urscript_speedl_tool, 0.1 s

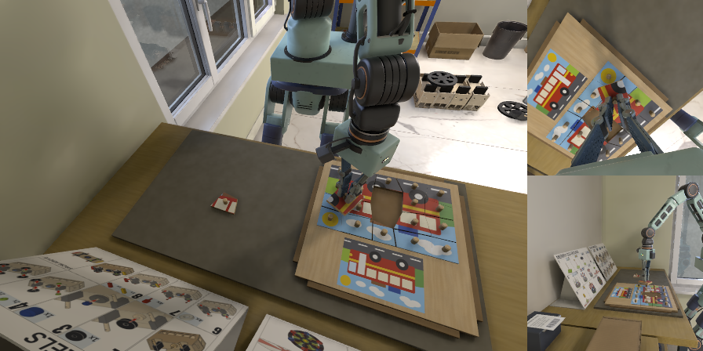R 158 483 320, 1 100 -1, -60 1 80, 11. Base. Camera 576, -6 78 62, 100 7 0

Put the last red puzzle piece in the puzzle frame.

speedl(in_tool([-0.078, -0.033, 0.004, -0.01, 0.02, 0.70]), a=5)
rq_move(255)
set_base([0.000, 0.000, 0.00])
